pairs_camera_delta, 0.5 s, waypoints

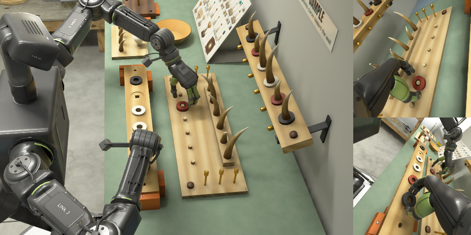R -102 131 1337, -2 72 70, -3 -70 72, 39, tips 15 19 124, 24 73 125, 6 73 125, -10 43 57, -22 41 52. L 22 -66 1597, -1 73 68, -78 -43 45, 54, tips 15 -12 125, 24 -81 125, 7 -81 125, -10 -40 66, -22 -39 59. Base. Camera 1089, 2 -73 -69

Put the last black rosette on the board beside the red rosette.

R: position x=+0 y=+0 z=+2 rotation rx=-0.2 ry=+0.2 rz=+0.0 grip=-15 thumb thumb_x=+1 thumb_y=+11 thumb_z=-1 index index_x=-1 index_y=-7 index_z=-1 middle middle_x=+0 middle_y=-6 middle_z=-2 ring ring_x=+0 ring_y=+0 ring_z=-1 little little_x=+0 little_y=+0 little_z=-1 | L: position x=+0 y=+0 z=+0 rotation rx=-0.1 ry=+0.1 rz=+0.1 grip=+1 thumb thumb_x=+0 thumb_y=+0 thumb_z=+0 index index_x=-1 index_y=-1 index_z=+0 little little_x=+0 little_y=+0 little_z=+0 | base forward=+0 left=+0 turn_left=+0.0
